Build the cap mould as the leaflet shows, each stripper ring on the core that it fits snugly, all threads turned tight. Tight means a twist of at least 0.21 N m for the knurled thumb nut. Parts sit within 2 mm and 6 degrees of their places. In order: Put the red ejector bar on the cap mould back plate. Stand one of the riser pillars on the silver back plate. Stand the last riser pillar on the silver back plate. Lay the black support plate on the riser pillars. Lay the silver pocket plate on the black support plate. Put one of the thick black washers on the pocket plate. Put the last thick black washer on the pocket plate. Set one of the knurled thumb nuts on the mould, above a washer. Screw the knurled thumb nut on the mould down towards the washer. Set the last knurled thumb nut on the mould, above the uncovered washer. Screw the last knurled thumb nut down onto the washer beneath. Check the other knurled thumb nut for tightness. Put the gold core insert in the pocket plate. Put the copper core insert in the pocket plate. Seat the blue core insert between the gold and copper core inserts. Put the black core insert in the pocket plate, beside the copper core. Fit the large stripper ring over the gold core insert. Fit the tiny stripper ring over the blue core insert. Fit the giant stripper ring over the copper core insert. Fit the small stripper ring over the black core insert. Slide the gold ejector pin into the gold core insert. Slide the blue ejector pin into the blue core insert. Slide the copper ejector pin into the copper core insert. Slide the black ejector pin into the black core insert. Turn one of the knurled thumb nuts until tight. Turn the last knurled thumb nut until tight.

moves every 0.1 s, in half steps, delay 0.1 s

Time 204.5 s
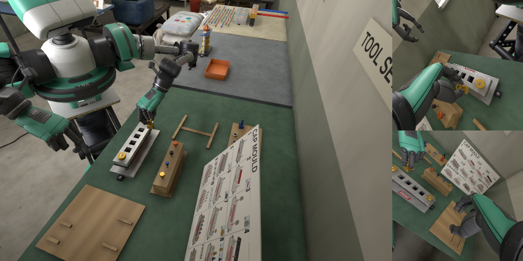C544 R416614354501600500599499486038t514520624i524574625m506574625r490540566l478539560e308579354 L457640413501600500580499560009t515466624i524444625m506441626r490457556l478458551e498613502

L471508501500510500500
L489508501
L496506502
hold
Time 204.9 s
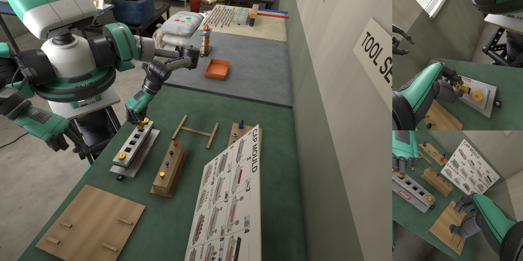C544 R416614354501600501599499486038t514520624i524574625m506574625r490540566l478539560e308579354 L451641414501600501584499555009t515466624i524444625m506441626r490457556l478458551e498615500

hold
hold
hold
hold
L503500501498504501500
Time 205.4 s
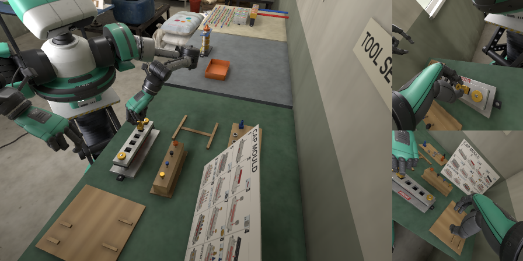C544 R416614354501600501599499486038t514520624i524574625m506574625r490540566l478539560e308579354 L451642414501600500584499555009t515466624i524444625m506441626r490457556l478458551e498615500

L504504500496506502500
L504506498497506504500
L502506499497506504500
L500508500
